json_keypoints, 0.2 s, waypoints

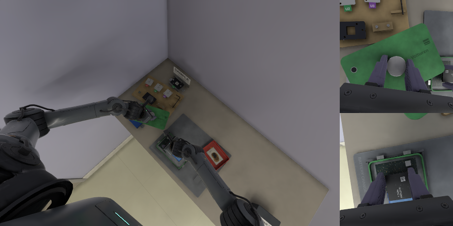R 340 142 38, 7 42 -91, 99 -16 0, 46. L 409 304 123, 39 -12 -91, -30 -95 -1, 37. Base. Camera 206 32 983, 30 21 -93, 57 -82 0
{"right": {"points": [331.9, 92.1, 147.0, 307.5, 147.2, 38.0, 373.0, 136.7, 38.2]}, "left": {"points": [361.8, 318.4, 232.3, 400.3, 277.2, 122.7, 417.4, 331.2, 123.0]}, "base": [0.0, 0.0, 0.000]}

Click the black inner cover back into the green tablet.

{"right": {"points": [332.4, 91.4, 146.1, 313.2, 145.6, 37.1, 368.4, 136.7, 37.3]}, "left": {"points": [361.8, 318.4, 232.4, 401.8, 281.9, 122.9, 416.0, 326.5, 123.2]}}
